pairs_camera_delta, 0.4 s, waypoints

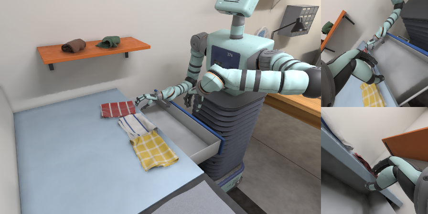R -124 -6 1152, -72 68 13, -60 -52 -60, 34, tips 13 14 105, 17 61 105, 3 61 105. L 141 1 834, -4 85 53, 57 46 -69, 36, tips 13 -15 104, 18 -64 106, 3 -64 105. Base. Camera 1414, 3 -84 -53

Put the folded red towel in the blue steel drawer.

R: position x=-1 y=-4 z=-3 grip=-14 thumb thumb_x=+0 thumb_y=+8 thumb_z=+0 index index_x=+0 index_y=-6 index_z=+0 middle middle_x=+0 middle_y=-6 middle_z=+0 | L: position x=+0 y=+0 z=+0 grip=-1 thumb thumb_x=+0 thumb_y=+0 thumb_z=+0 index index_x=+0 index_y=+0 index_z=+0 middle middle_x=+0 middle_y=+0 middle_z=+0 | base forward=+0 left=+0 turn_left=+0.0
